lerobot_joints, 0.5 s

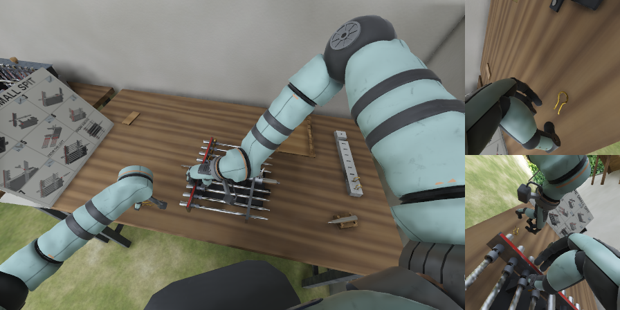R joints 107 35 -130 115 -7 -35 134, 418 -3 105, 17 13 -98, 47 86 20, 16, tips 13 25 104, 18 54 105, 4 53 106. L joints 36 35 -48 106 56 -119 73, 442 192 32, -17 46 -87, -94 18 28, 19, tips 13 -17 91, 14 -62 92, 5 -36 62. Torso joints 291. Base. Camera 110 -20 614, 60 -17 -78, -25 -97 2
{"right_j1.pos": 107.1, "right_j2.pos": 34.9, "right_j3.pos": -130.3, "right_j4.pos": 115.4, "right_j5.pos": -6.6, "right_j6.pos": -35.4, "right_j7.pos": 133.6, "right_grip.pos": 20, "right_thumb_x.pos": 13.1, "right_thumb_y.pos": 24.7, "right_thumb_z.pos": 104.1, "right_index_x.pos": 18.0, "right_index_y.pos": 53.7, "right_index_z.pos": 105.2, "right_middle_x.pos": 3.9, "right_middle_y.pos": 53.4, "right_middle_z.pos": 105.5, "left_j1.pos": 35.6, "left_j2.pos": 34.5, "left_j3.pos": -47.6, "left_j4.pos": 105.7, "left_j5.pos": 56.1, "left_j6.pos": -119.1, "left_j7.pos": 73.0, "left_grip.pos": 24, "left_thumb_x.pos": 13.5, "left_thumb_y.pos": -17.3, "left_thumb_z.pos": 90.5, "left_index_x.pos": 13.6, "left_index_y.pos": -61.7, "left_index_z.pos": 91.8, "left_middle_x.pos": 5.1, "left_middle_y.pos": -36.5, "left_middle_z.pos": 62.5, "t1.pos": 291.4, "forward.pos": 0.0, "left.pos": 0.0, "turn_left.pos": 0.0}

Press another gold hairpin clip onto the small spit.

{"right_j1.pos": 107.1, "right_j2.pos": 34.9, "right_j3.pos": -130.3, "right_j4.pos": 115.4, "right_j5.pos": -6.6, "right_j6.pos": -35.4, "right_j7.pos": 133.6, "right_grip.pos": 21, "right_thumb_x.pos": 13.0, "right_thumb_y.pos": 24.5, "right_thumb_z.pos": 104.1, "right_index_x.pos": 18.1, "right_index_y.pos": 53.7, "right_index_z.pos": 105.2, "right_middle_x.pos": 3.9, "right_middle_y.pos": 53.6, "right_middle_z.pos": 105.6, "left_j1.pos": 30.8, "left_j2.pos": 36.4, "left_j3.pos": -53.6, "left_j4.pos": 111.2, "left_j5.pos": 33.2, "left_j6.pos": -107.0, "left_j7.pos": 77.9, "left_grip.pos": 24, "left_thumb_x.pos": 13.4, "left_thumb_y.pos": -17.9, "left_thumb_z.pos": 90.6, "left_index_x.pos": 13.6, "left_index_y.pos": -62.4, "left_index_z.pos": 91.8, "left_middle_x.pos": 5.1, "left_middle_y.pos": -36.5, "left_middle_z.pos": 61.9, "t1.pos": 291.4, "forward.pos": 0.0, "left.pos": 0.1, "turn_left.pos": 0.0}
